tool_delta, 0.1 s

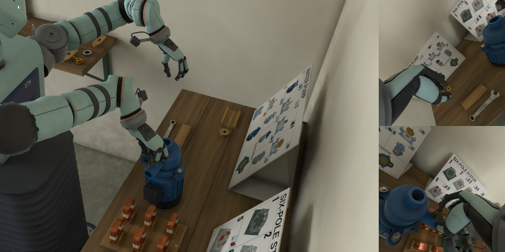R -39 725 667, -1 100 0, 79 1 -62, 0, tips 14 30 90, 20 45 92, 6 38 53. L 1 671 978, 0 100 1, -93 0 36, 16, tips 13 -25 105, 18 -53 105, 3 -54 105. Base. Camera 938, 5 67 74, 100 -8 0

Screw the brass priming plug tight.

R499500500499500548500t502507497i497493495m500500499 L500500500500500500499t500500500i500500500m500500500 B500500500
